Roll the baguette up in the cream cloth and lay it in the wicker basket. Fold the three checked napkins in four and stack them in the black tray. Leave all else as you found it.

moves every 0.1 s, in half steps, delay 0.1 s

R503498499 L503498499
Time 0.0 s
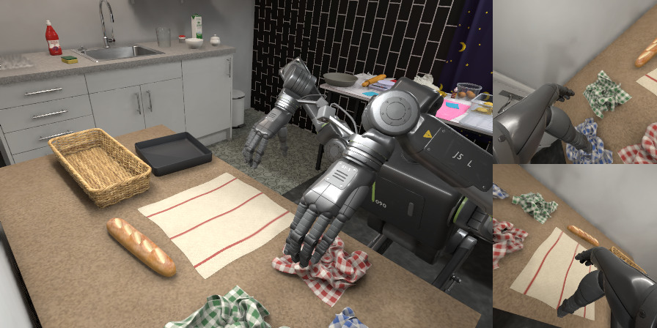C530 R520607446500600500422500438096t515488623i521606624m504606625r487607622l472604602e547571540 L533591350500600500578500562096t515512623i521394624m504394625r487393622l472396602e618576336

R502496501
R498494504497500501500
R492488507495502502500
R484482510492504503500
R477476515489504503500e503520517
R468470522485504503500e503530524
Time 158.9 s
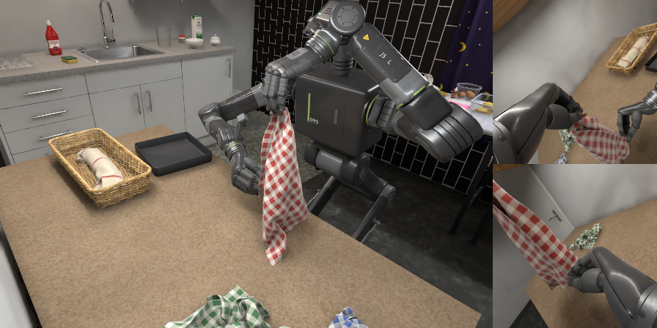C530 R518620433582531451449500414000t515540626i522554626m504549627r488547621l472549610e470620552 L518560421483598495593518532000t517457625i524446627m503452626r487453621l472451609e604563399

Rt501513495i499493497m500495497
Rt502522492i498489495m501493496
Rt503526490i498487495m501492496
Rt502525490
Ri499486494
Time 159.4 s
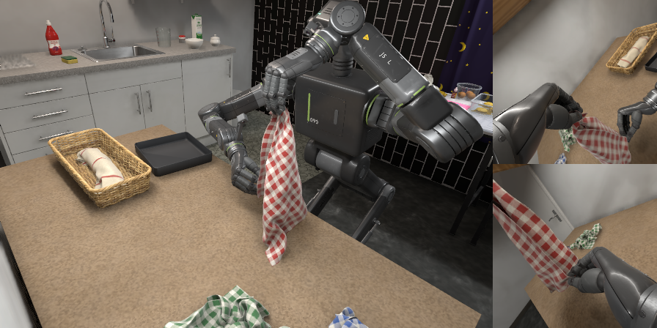C530 R518620433582531451449500414000t515543625i521553626m504547626r488547621l472549610e470620552 L518560421483598495593518532000t517457625i524446627m503452626r487453621l472451609e604563399

hold
hold
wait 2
R495496509503500504500t502521491i500487495m500494497 Lt500480491i496515494
R487492516503500508500t502520492 L503498504t500481492i496514494m502507496
R476488524505500512500t502519492i500488495m501495497 L504500505t501482493i497514495m502506497
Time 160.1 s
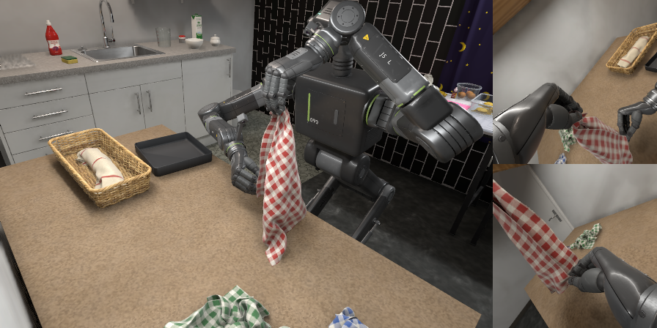C530 R518620433582532452449500414000t515543625i520554626m504547626r488547621l472549610e469619552 L518560421483598495593518532000t516457625i523446627m503452626r487453621l472451609e604563399

R469484529506500514500t502518493 L504502506t501483493m501506497
R465480534509502518500t502517493 L504502506t500484494i499514495
R464476535508502520500i499489496e482452531 L504502506
R465474538508502520500 L506502505
R466474536511500519500t501516494 L506502505498500499500
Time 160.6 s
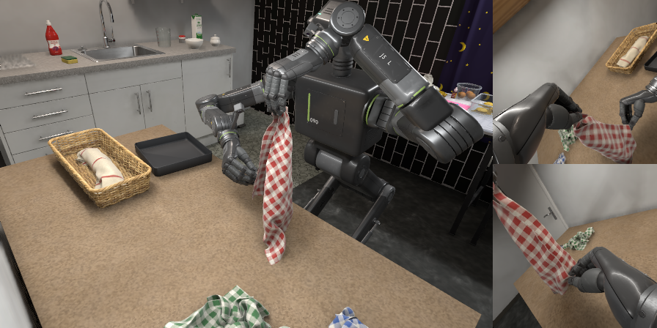C530 R510617440576545453448499415000t515543625i521554626m505547625r488547621l472549610e466611558 L519561422483598495593518532000t517457625i521446627m504452626r487453621l472451609e605563399

R468472535511500519500 L506502505t500484494
R468470535510502521500m500496498 L504502506
R470468536508502520500 L504502505
R472466537508502520500 L506502505
R472466537509502518500 L506502505
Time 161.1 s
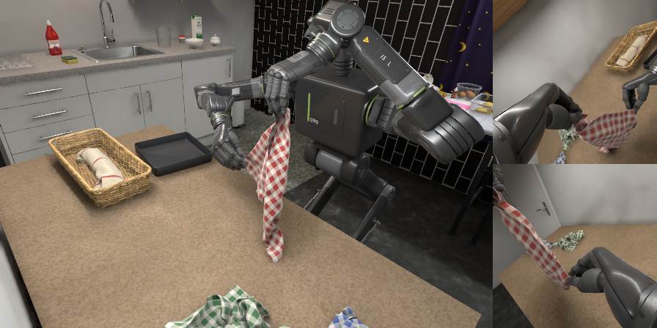C530 R501611449567560456447497415000t515543625i521554626m505547625r488547621l472549610e463601566 L519562423484598494593518531000t517458625i521446627m503452626r487453621l472451609e605564399

R475462536508502520500 L506502505
R475458535508502520500 L506502505
R475456535510502521500 L506502505
R476456533510502521500 L506502505
R480456530508502520500 L504502505
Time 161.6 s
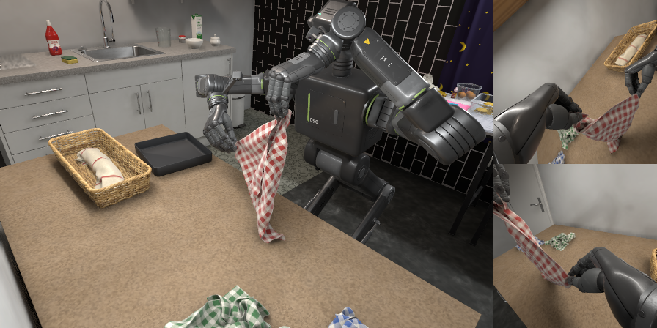C530 R494603457555573459446494416000t515543625i521554626m505547625r488547621l472549610e462592572 L520563424484598494593518531000t517458625i521446627m503452626r487453621l472451609e606564399

R483454525508502520500 L504502505
R486452522508502520500 L506502505
R487450520510500521500e499458497 L506502505
R490450520509500522500 L506502505
R493448519509502522500 L506502505
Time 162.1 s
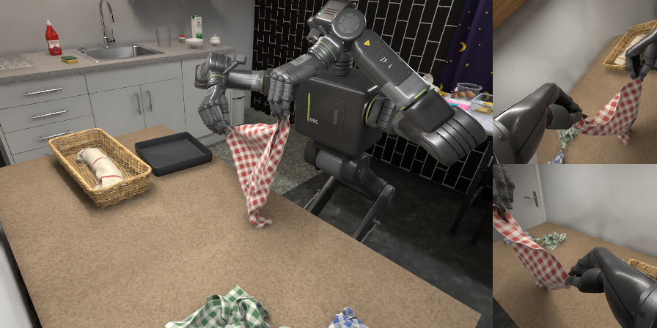C530 R488592464541584464446490416000t515543625i521554626m505547625r488547621l472549610e462584573 L521564425484598494593518531000t517458625i521446627m503452626r487453621l472451609e607564398

R494446517509502522500 L506502505
R494442515509502522500 L504502505
R495442513509500522500 L504502505
R495442513509500522500 L506504505
R496440512509502522500 L506504505
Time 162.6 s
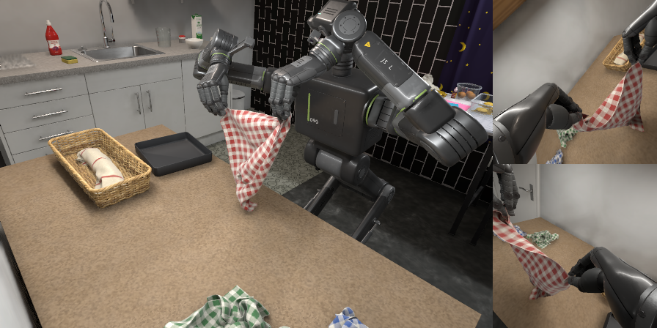C530 R485580468524593470447486416000t515543625i521554626m505547625r488547621l472549610e463574570 L522565426484598494593518531000t517458625i521446627m503452626r487453621l472451609e607565398

R500446509508502520500 L506502505
R502452505507502517500 L504500505
R502464505504500513500
R501474503503500511500 L503500504
R501486503
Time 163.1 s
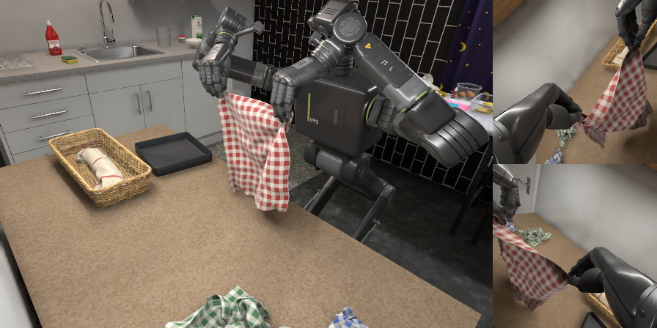C530 R484568470508597476449483416000t515543625i521554626m505547625r488547621l472549610e464565565 L523566427484598494593518531000t517458625i521446627m503452626r487453621l472451609e607565398

hold
hold
hold
hold
hold
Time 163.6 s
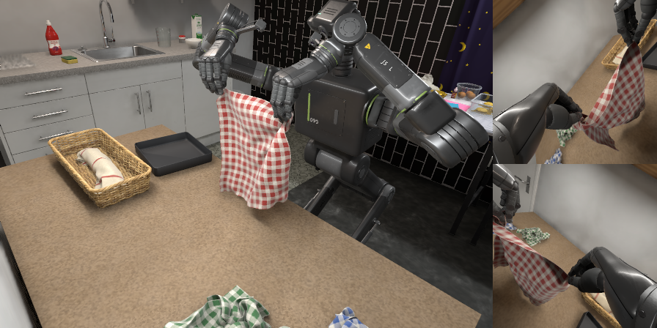C530 R484567470506597477449483415000t515543625i521554626m505547625r488547621l472549610e464564564 L523567427484598494593518531000t517458625i521446627m503452626r487453621l472451609e607565398

hold
hold
hold
hold
hold
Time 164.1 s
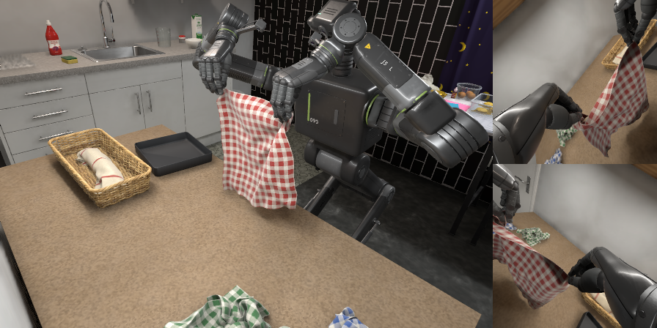C530 R484567470506597477449483415000t515543625i521554626m505547625r488547621l472549610e464564564 L523567427484598494593518531000t517457625i521446627m503452626r487453621l472451609e607565398

hold
hold
hold
hold
hold
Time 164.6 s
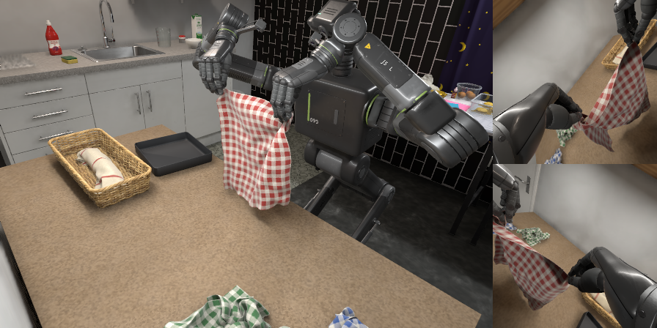C530 R484567470506597477449483415000t515543625i521554626m505547625r488547621l472549610e464564564 L523567427484598494593518531000t517457625i521446627m503452626r487453621l472451609e607565398

hold
hold
hold
hold
hold
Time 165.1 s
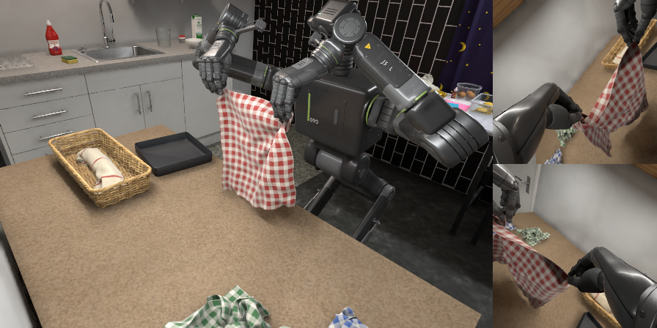C530 R484567470506597477449483415000t515543625i521554626m505547625r488547621l472549610e464564564 L523567427484598494593518531000t517457625i521446627m503452626r487453621l472451609e607565398

hold
hold
hold
hold
hold
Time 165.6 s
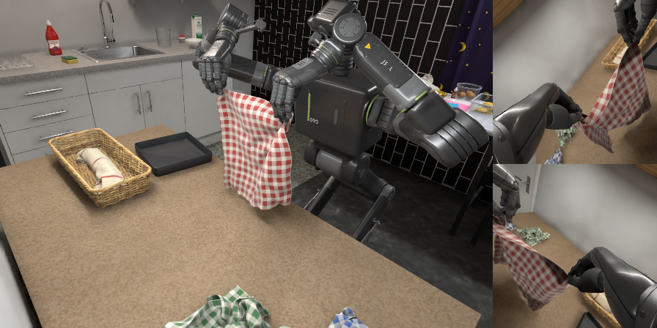C530 R484567470506597477449483415000t515543625i521554626m505547625r488547621l472549610e464564564 L523567427484598494593518531000t517457625i521446627m503452626r487453621l472451609e607565398

hold
hold
hold
hold
hold
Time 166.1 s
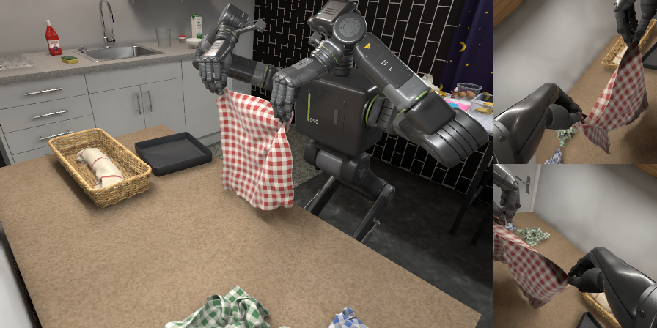C530 R484567470506597477449483415000t515543625i521554626m505547625r488547621l472549610e464564564 L523567427484598494593518531000t517457625i521446627m503452626r487453621l472451609e607565398

hold
hold
hold
hold
hold
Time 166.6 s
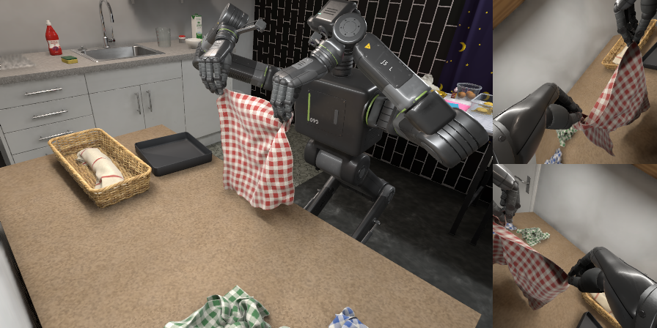C530 R484567470506597477449483415000t515543625i521554626m505547625r488547621l472549610e464564564 L523567427484598494593518531000t517457625i521446627m503452626r487453621l472451609e607565398

hold
hold
hold
hold
hold
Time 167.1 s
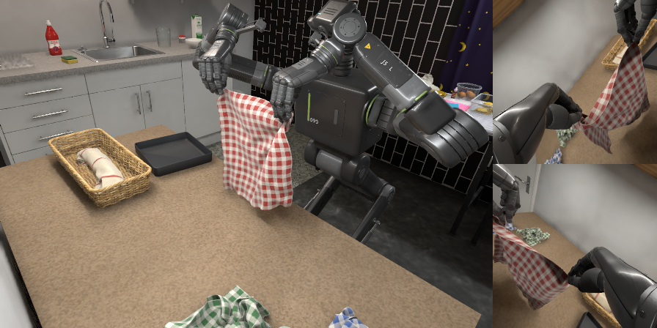C530 R484567470506597477449483415000t515543625i521554626m505547625r488547621l472549610e464564564 L523567427484598494593518531000t517457625i521446627m503452626r487453621l472451609e607565398

hold
hold
R504494497 L503502499506498501500
R505488496497500501500 L501506498513498502500
R508482493496502503500 L501512498519498503500
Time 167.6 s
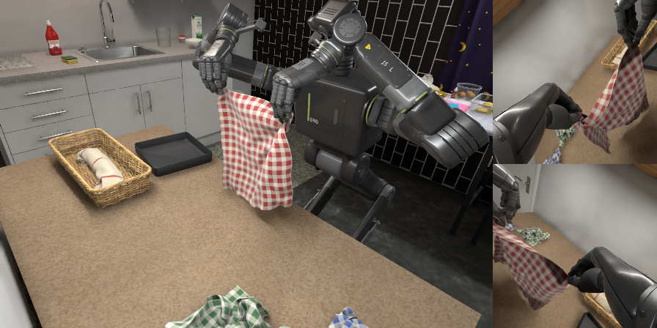C530 R484566470506597477449483415000t515543625i521554626m505547625r488547621l472549610e464564564 L523567427483599496593517532000t517458625i521446627m503452626r487453621l472451609e608566398

R509476491496502503500e505480494 L501516498522496505500
R510474489496502503500e506478488 L501522498526496507500
R510472489495502502500 L499524497529496506500
R510472489495502502500 L499524497529494506500i499512496
R508472488495502502500 L498526499529494506500
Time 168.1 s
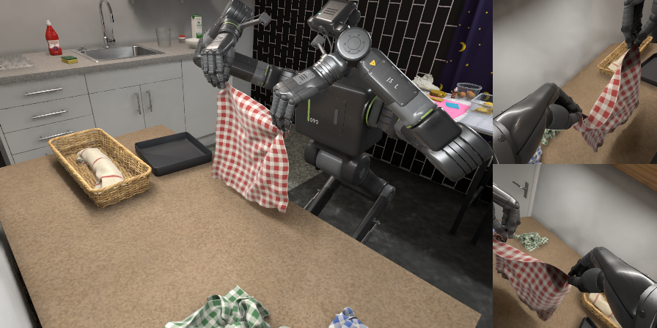C530 R486561467504596473448479417000t515543625i521554626m505547625r488547621l472549610e465560562 L522572427479597516591513538000t517458625i521446627m504452626r487453621l472451609e611572396

R509472487496502503500 L497526501530496507500
R511472488496502503500 L495526502530496507500
R511472488495502504500 L495528502529496506500
R508472488494502504500 L494530504526496507500
R508472488494502504500 L492530507525496508500
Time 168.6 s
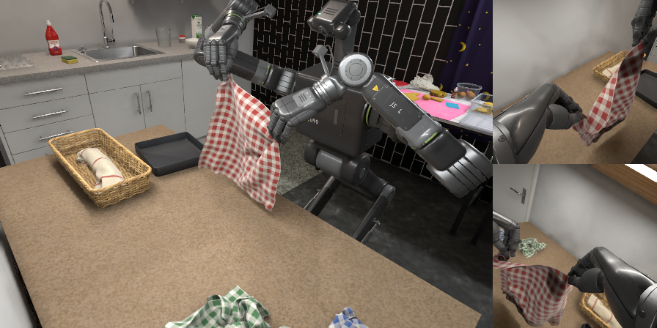C530 R488554463501595470448475419000t515543625i521554626m505546625r488547621l472549610e466556558 L521579428473589538589508545000t518458625i522446627m504452626r487453621l472451609e616581395

R508472488495502502500 L489530512525496508500
R511474488494502504500 L484530519525498508500
R508472488494502504500 L480532521525498508500
R508472488494502504500 L476534526524498510500
R509472487494502504500 L471534530524496510500
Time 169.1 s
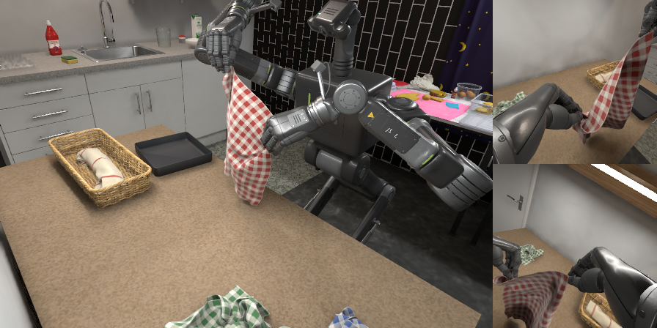C530 R489548460499594465447470421000t515543625i521554626m505546625r488547621l472549610e468553554 L516587432466576555588504548000t518458625i522446627m504452626r487453621l472451609e619590395

R509474487494504504500 L469534534525496508500e491530504
R509474487494504504500 L468532535523498507500
R507476490 L469530534520498508500
R506480492496502503500 L473528531517498506500
R505484494496500503500 L479520523513498505500
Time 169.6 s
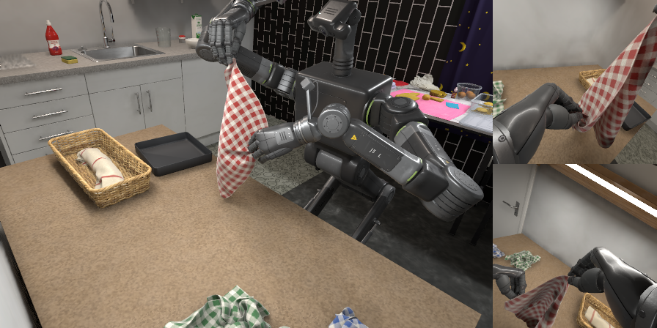C530 R491542456496592461446465423000t515543625i521554626m505546625r488547621l472549610e470549550 L508594440460562568586501550000t518458625i522447627m504452626r487453621l472451609e617598396

R505488496496500503500 L486512518510498503500
R503492499 L493506510
L499500506502500501500
hold
hold
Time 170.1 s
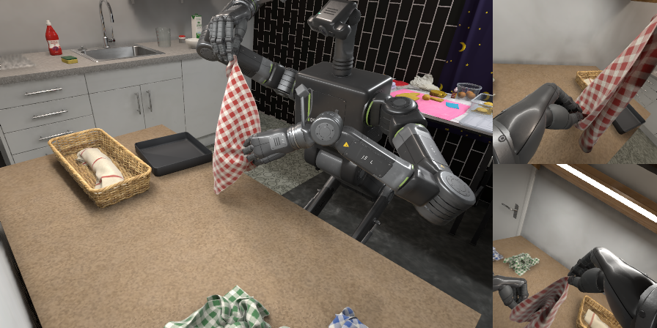C530 R492540455494591460446463424000t515543625i521554626m505546625r488547621l472549610e471548549 L506597443459557571586499551000t518458625i522447627m504453626r487453621l472451609e615602397

hold
hold
hold
hold
hold
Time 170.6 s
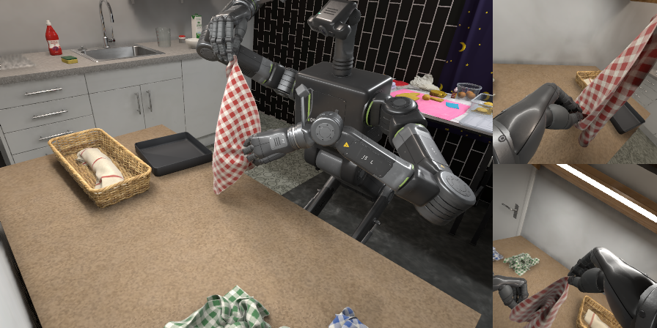C530 R492541455494591460446463424000t515543625i521554626m505546625r488547621l472549610e470548549 L506597443459557571586499551000t518458625i522447627m504453626r487453621l472451609e615602397

hold
hold
hold
hold
Lt499488495i498508497m501501498r500496501l499497501
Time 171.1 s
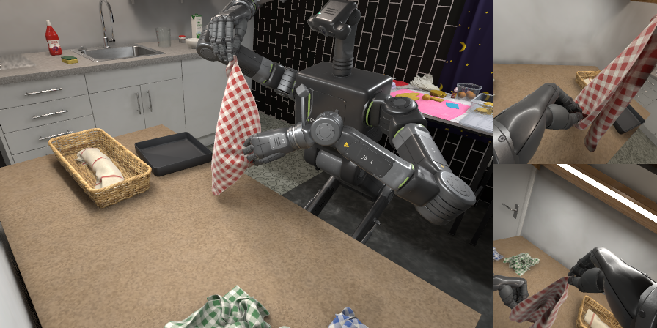C530 R492541455494591460446463424000t515543625i521554626m505546625r488547621l472549610e470548549 L506597443459557571586499551000t518458625i522447627m504453626r487453621l472451609e615602397

Lt498505499i499493500m500486501r499485502l497485502
Lt497523500i499479500m500475501r498475502l499473501
Lt498526499i500475499m500473501r500477500l502473499
Li500482499m500485499r502487499
Li500490498m500491498r502491498l502492498
